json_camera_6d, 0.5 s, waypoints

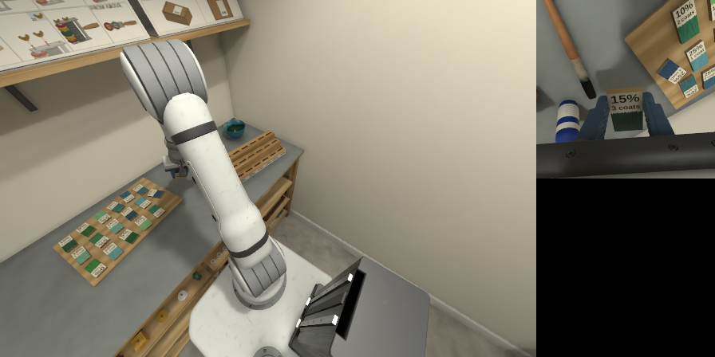R -390 -19 789, -36 50 78, -83 21 -52, 39. Base. Camera 1574, 0 -65 -76
{"arm": {"position": [-0.390, -0.019, 0.789], "rotation": [0.429, 0.839, -0.336, -0.826, 0.214, -0.521], "gripper": 0.039}, "base": [0.000, 0.000, 0.000]}

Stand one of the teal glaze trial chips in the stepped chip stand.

{"arm": {"position": [-0.283, -0.126, 0.808], "rotation": [-0.451, 0.599, -0.661, -0.680, -0.711, -0.180], "gripper": 0.030}, "base": [0.000, 0.000, 0.000]}
